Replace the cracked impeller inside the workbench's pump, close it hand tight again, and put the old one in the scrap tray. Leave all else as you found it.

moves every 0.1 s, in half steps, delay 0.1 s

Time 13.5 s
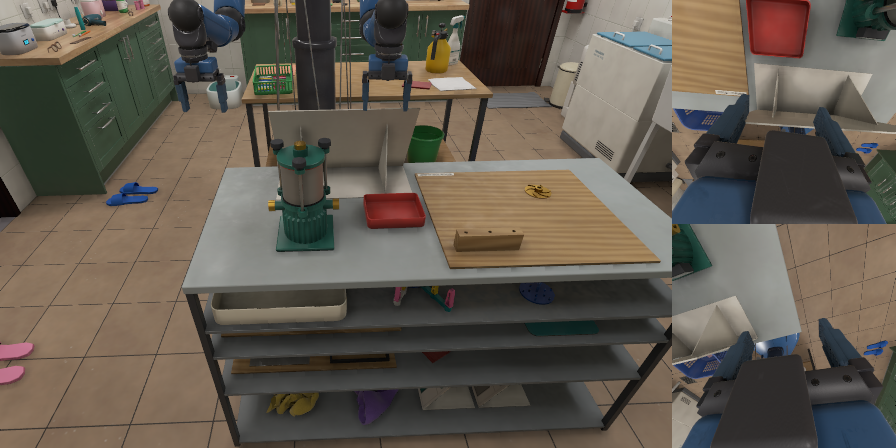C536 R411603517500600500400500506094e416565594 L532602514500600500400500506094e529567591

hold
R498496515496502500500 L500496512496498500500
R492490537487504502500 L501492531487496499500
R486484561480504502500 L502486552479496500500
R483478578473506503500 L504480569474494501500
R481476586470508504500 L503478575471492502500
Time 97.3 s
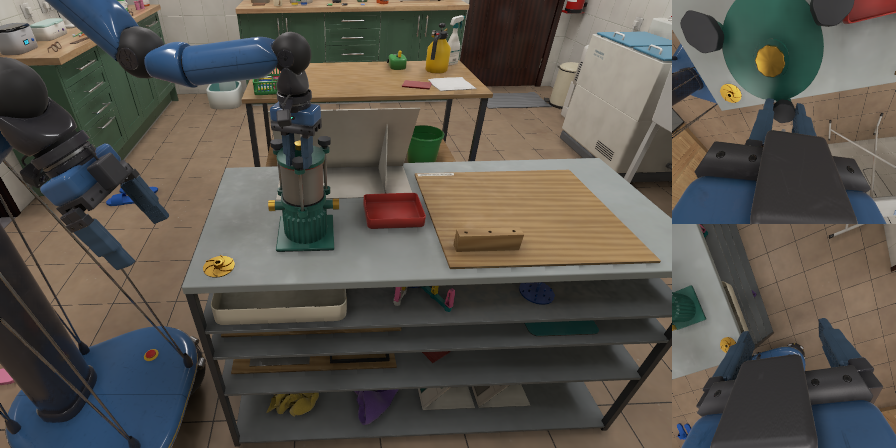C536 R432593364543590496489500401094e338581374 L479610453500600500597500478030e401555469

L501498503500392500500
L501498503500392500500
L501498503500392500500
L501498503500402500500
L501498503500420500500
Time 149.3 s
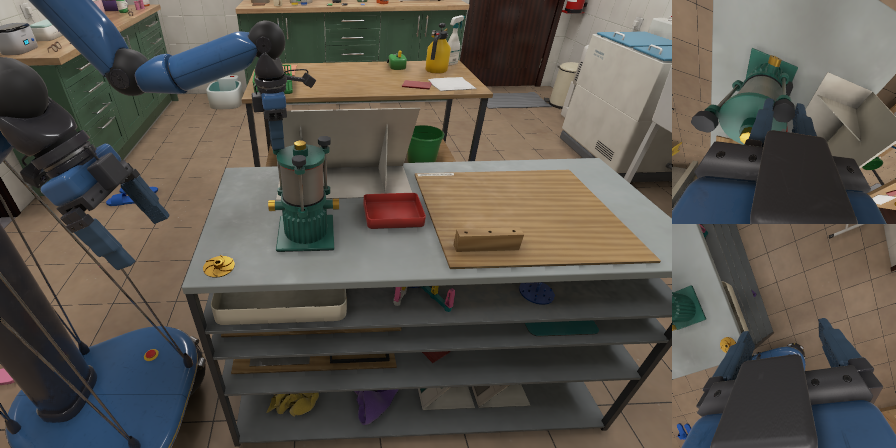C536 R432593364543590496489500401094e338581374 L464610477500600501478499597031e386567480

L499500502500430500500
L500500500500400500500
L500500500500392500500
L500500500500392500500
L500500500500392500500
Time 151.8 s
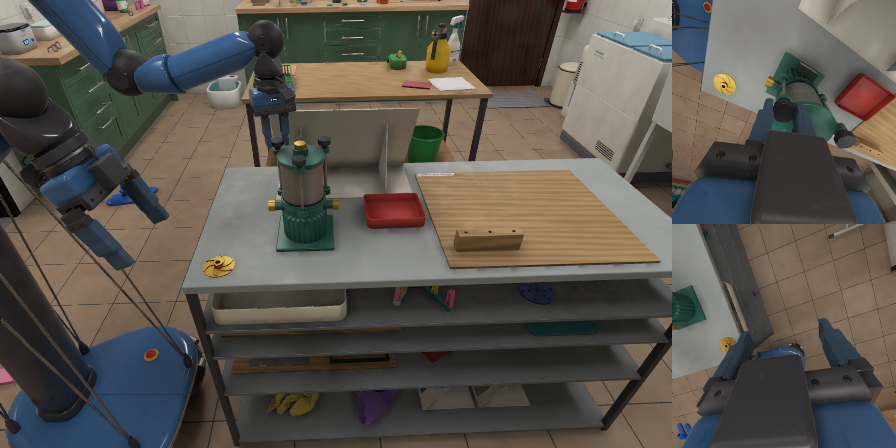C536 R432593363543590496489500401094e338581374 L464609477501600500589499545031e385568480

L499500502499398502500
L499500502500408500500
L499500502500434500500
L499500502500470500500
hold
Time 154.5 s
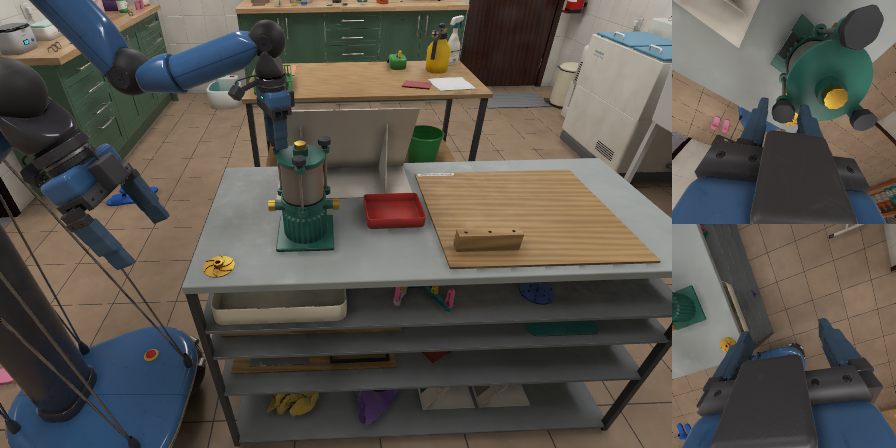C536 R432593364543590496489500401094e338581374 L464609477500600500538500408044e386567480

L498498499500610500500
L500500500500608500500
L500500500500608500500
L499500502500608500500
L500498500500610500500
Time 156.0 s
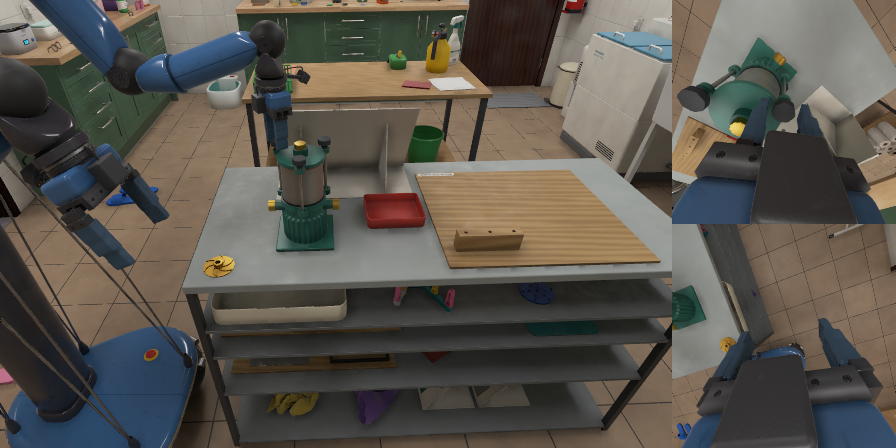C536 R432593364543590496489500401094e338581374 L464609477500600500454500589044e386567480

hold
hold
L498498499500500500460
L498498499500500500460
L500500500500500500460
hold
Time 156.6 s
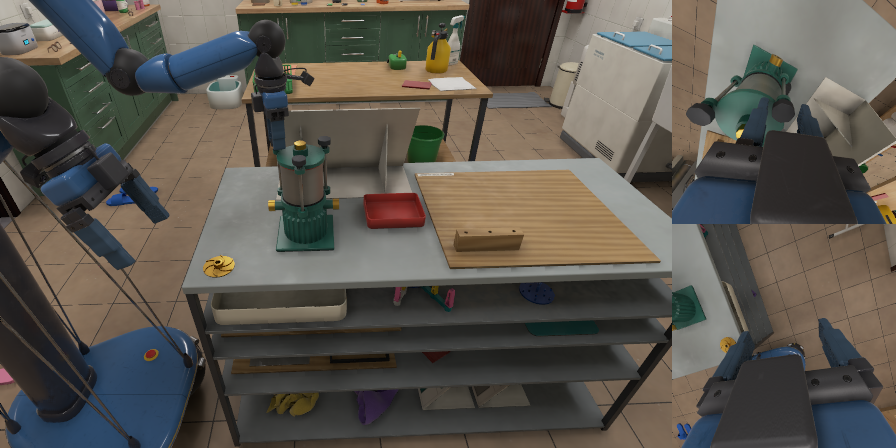C536 R432593364543590496489500401094e338581374 L464609477500600500467500595041e386567480

L500500500500500500466
hold
L500500500500492500500
L500500500501452498500
L500500500501412498500
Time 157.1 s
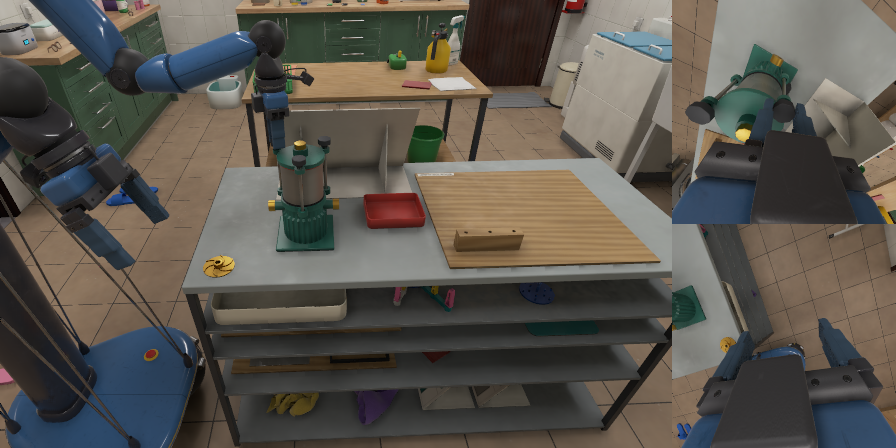C536 R432593364543590496489500401094e338581374 L464609477500600500461500592031e386567480

L499500502500396500500
L499500502500392500500
L500500500500390500500
L500500500500390500500
L500500500500392500500
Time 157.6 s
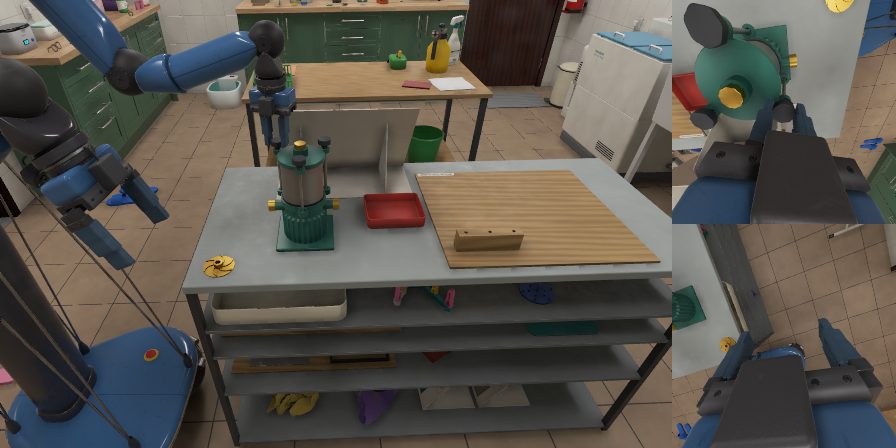C536 R432593364543590496489500401094e338581374 L464609477500600500401500516031e386567480

L500500500500390500500
L500500500502390501500
L500500500499392502500
L500500500500392500500
L500500500500390500500
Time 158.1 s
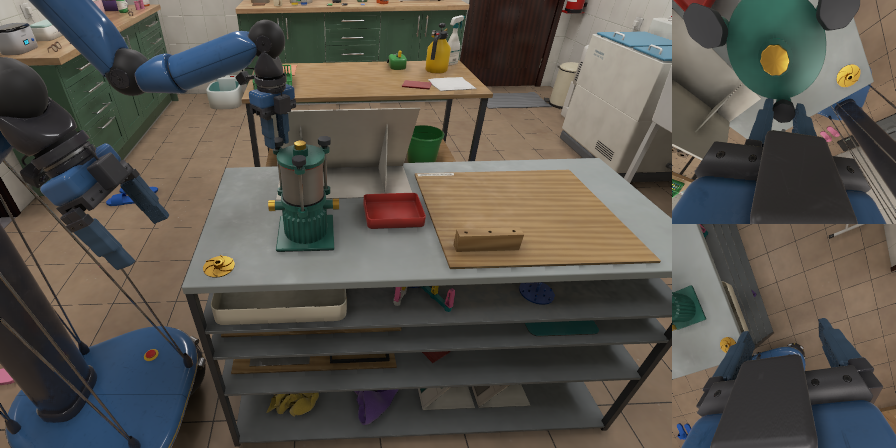C536 R432593364543590496489500401094e338581374 L464609477500600500436500423031e386567480

L500500500499390502500
L500500500499390502500
L502500501500390500500
L502500501500392500500
L502500501500392500500
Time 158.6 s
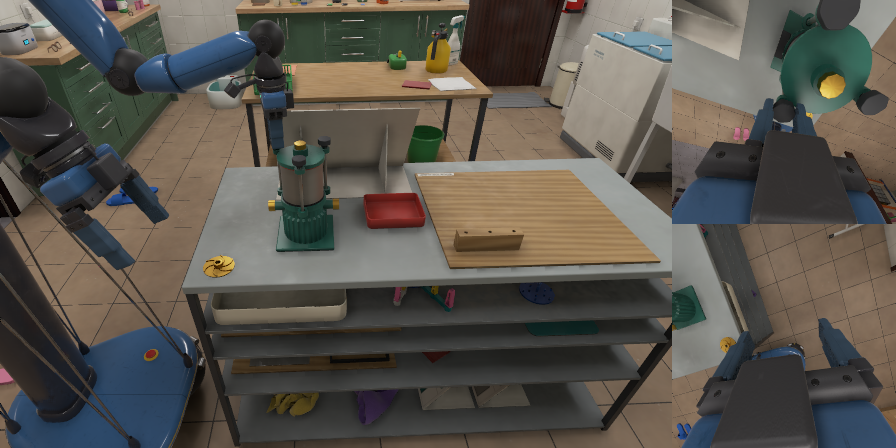C536 R432593364543590496489500401094e338581374 L464609477500600500535500406031e386568480

L502500501500390500500
L502500501500390500500
L502500501500390500500
L502500501500390500500
L501500503500392500500
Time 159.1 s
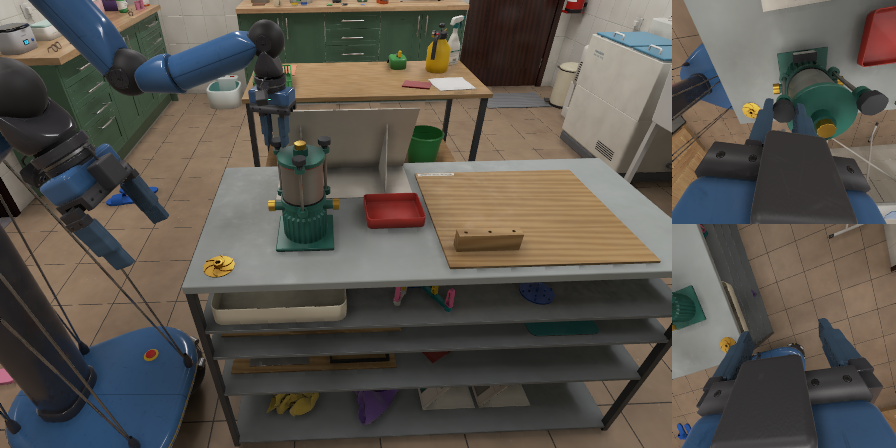C536 R432593364543590496489500401094e338581374 L464609477500600500599500484031e386568480

L501500503500392500500
L501500503500390500500
L499500502500390500500
L499500502500394500500
L500500500500416500500
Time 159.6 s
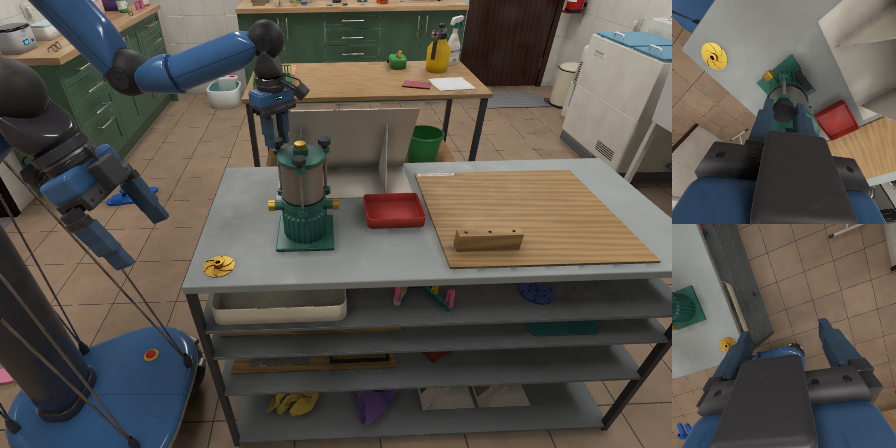C536 R432593364543590496489500401094e338581374 L464609477501600500564499577031e385568480

L500500500500442500500
L500500500500468500500
hold
hold
hold
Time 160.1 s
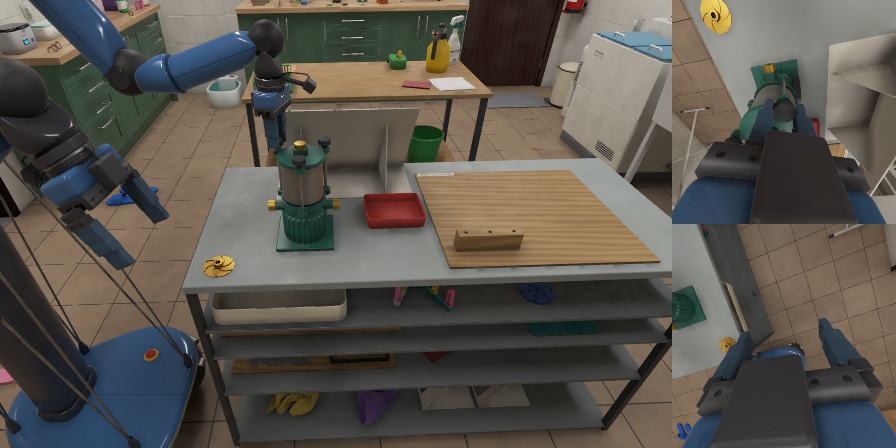C536 R432593364543590496489500401094e338581374 L464609477501600500531500595031e386568480

hold
hold
hold
hold
L500502500500500500515
L500502500500500500513
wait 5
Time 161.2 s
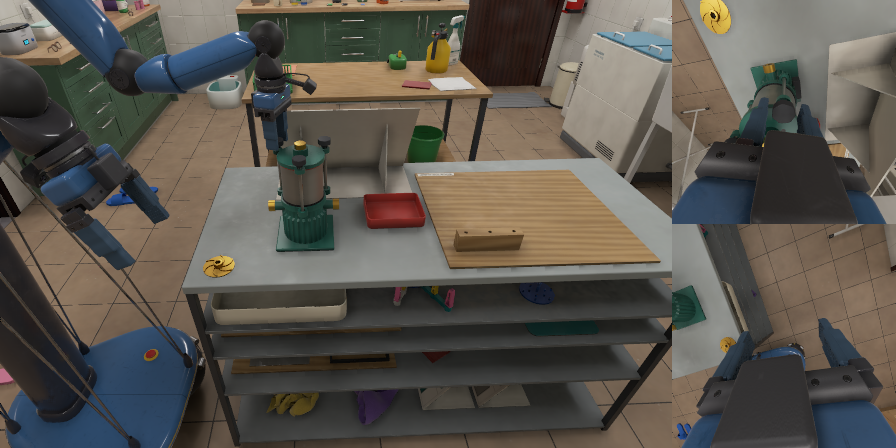C536 R432593364543590496489500401094e338581374 L464610477501600500531500595044e386568480

hold
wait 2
R511500525500496500460 L500482500
R524502555500490500460 L499466502500502500505
R534504577499486502460 L502468504500506500500
R542504591499482502500 L505480507500514500500
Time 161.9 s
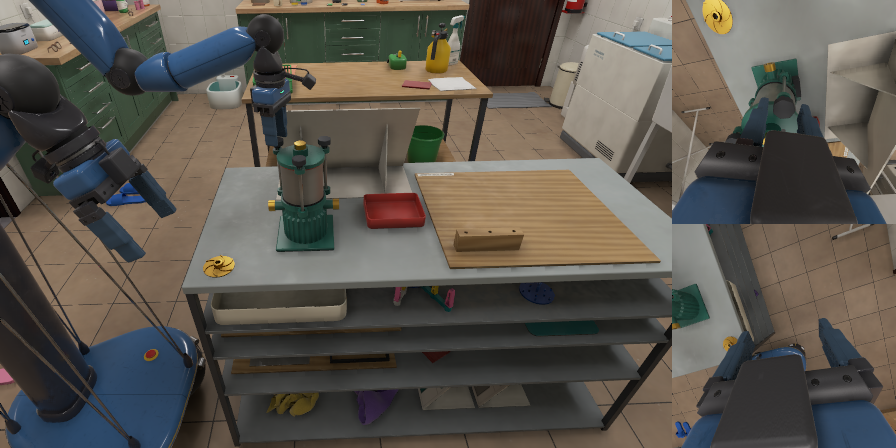C536 R434593369543590497493500400094e340581374 L464606477501600500532499595044e386567480

R544502599502480501500 L508486514500536500500
R543502598502482501468 L510490522499560502500
R543504598500482500500 L514490529499578502500
R544504599500480500500 L517488531500590500500
R543502598502480501500 L518488533500596500500
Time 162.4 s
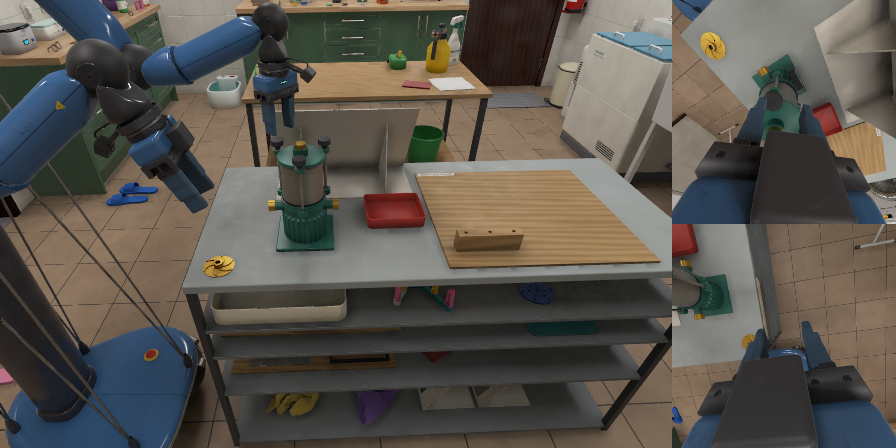C536 R446595396542591503509499400049e353580378 L467602482500600500569500573049e389565482

R543502598502480501500 L519490536500598500500
R543502598502480501500 L519490536500598500500
R543502598500482500500 L517488535500598500500
R543502598500482500500 L520488534498598499500
R543502598502480501500 L520490534498598499500
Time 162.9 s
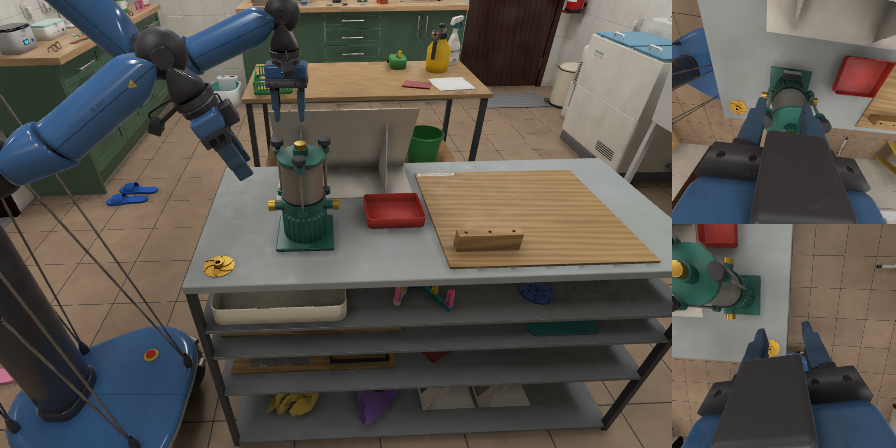C536 R458596423540591510527499404049e368575388 L472599491500600500599500488049e395561486

R543504598502480501500 L520488534501598498500
R544504597500482500500 L517488535501596498500
R544502597500482500500 L518488533500594500500
R542502596502482501500 L514490531500588500500
R541502593502482501500 L511492525500568500500
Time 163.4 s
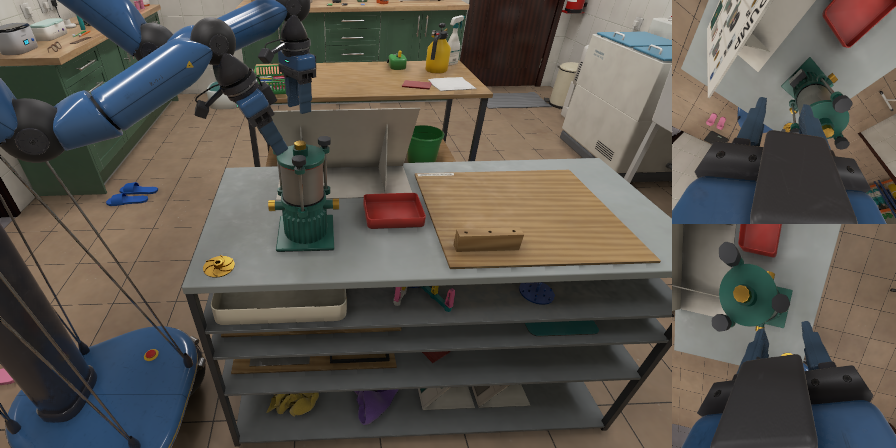C536 R470597450536592517544499410049e383565401 L477596501500600499551500414049e400556491

R539500585500482500500 L507496516500544500500
R528500564500486500500 L505496507500522500500
R518500540500492500500
R509498517
R503498502 L499498497501500498500
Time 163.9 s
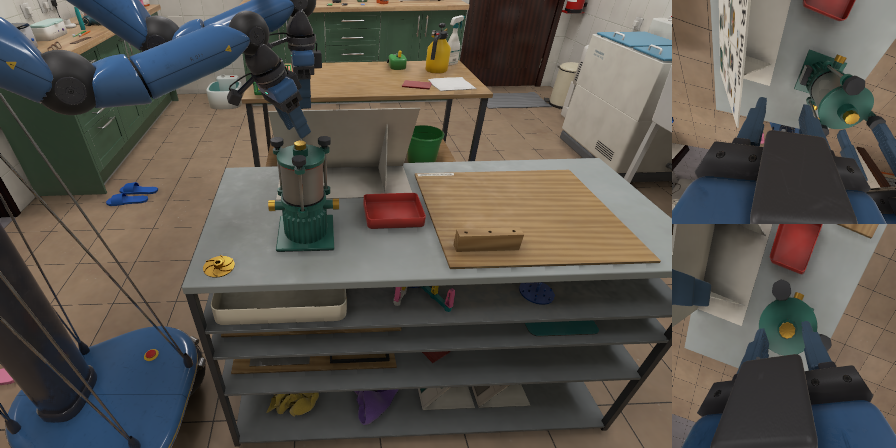C536 R479598471532592521556499417049e394551413 L479595505499600499515499401049e402554493

hold
L498500499
hold
hold
hold
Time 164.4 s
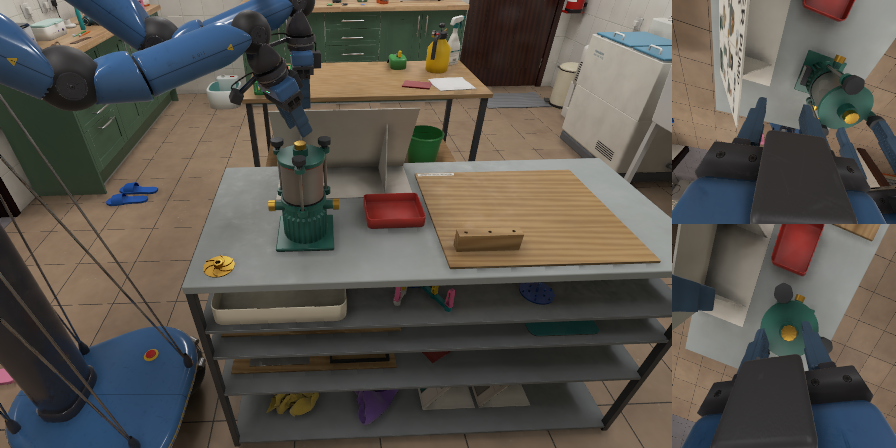C536 R479598471533592521556499417049e394551413 L479595505500600500515500401049e402554493

R503500499
hold
R500498500
hold
hold
R499520495498498503500
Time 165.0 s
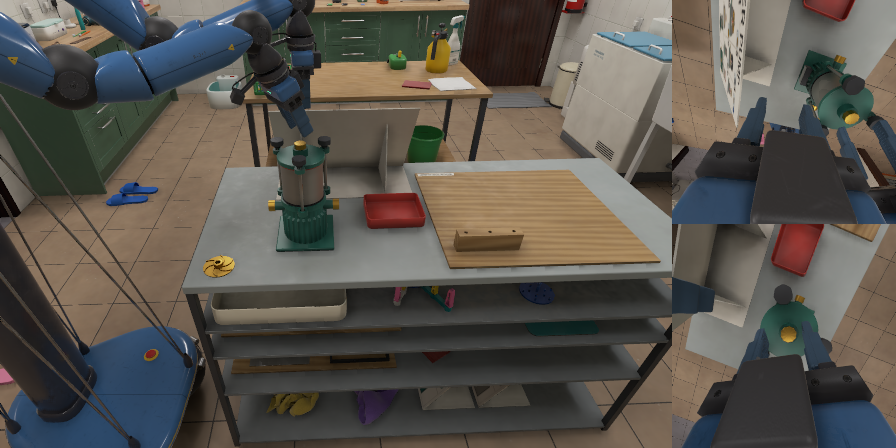C536 R479598471533592521556499417049e395550413 L479595505500600500515500401049e402554493

R497542489497498510500
R499548490
R499542497
R500534500
R500524500
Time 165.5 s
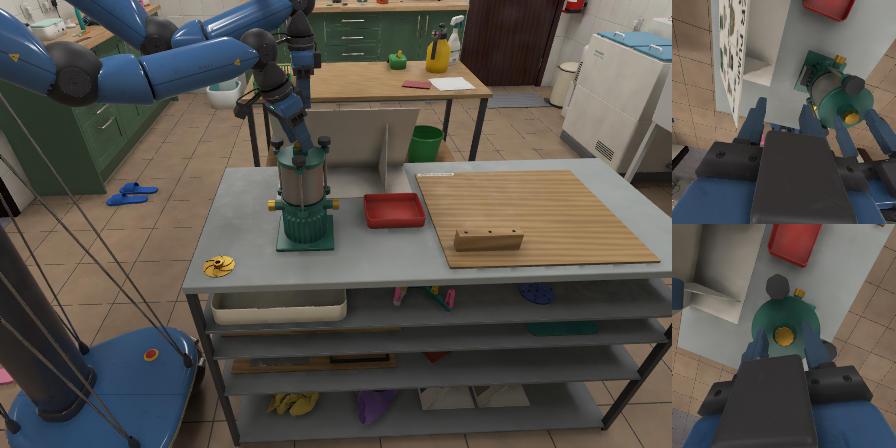C536 R479607470528594520556501417049e396549413 L479595505500600500515500401049e402554493

R498512499
hold
R500500500
R500500500
R500500500500500500460
R500498500500500500460
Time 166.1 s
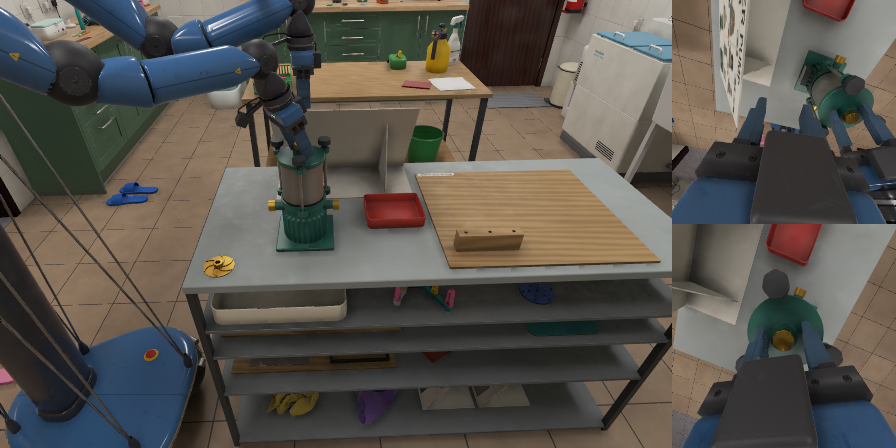C536 R479611470529594520556501417049e396549413 L479595505500600500515500401049e402554493

R500498500500500500460
R498498499500500500460
R498500499500500500464
hold
hold
hold
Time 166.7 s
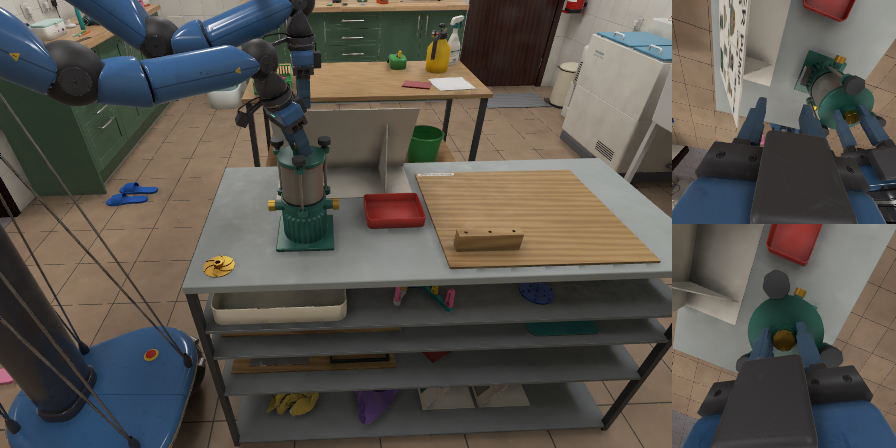C536 R479611470529594520556500417035e396549413 L479595505500600500515500401049e402554493

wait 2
R498490499
R498482499
R502470501
R502462501
R500444500
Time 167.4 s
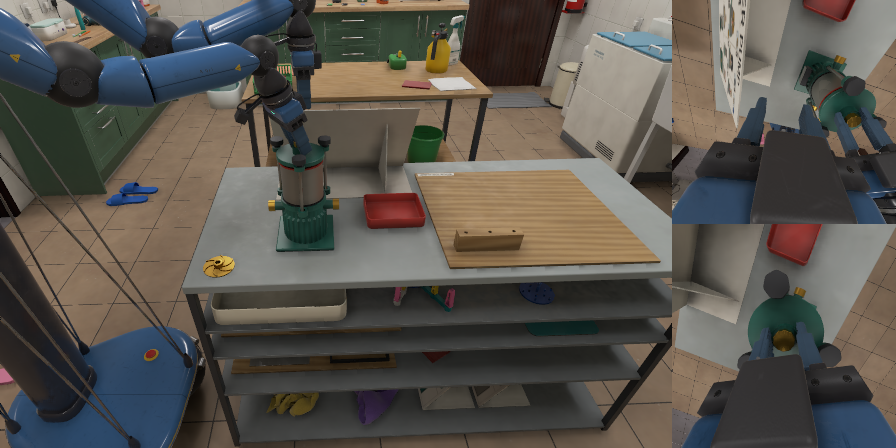C536 R479608470528594520556501417035e396549413 L479595505500600500515500401049e402554493

R498424499
R497414501
R499412502
R500418500
R500428500
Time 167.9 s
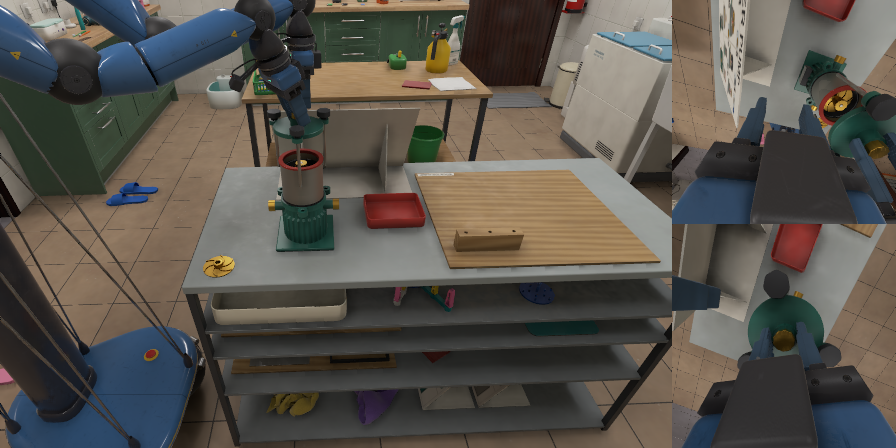C536 R479590470528594520556501417035e397548414 L479595505500600500515500401049e402554493

R499446497
R500464496
R500478488500502500500
R499484481500504500500
R502492464501508498500
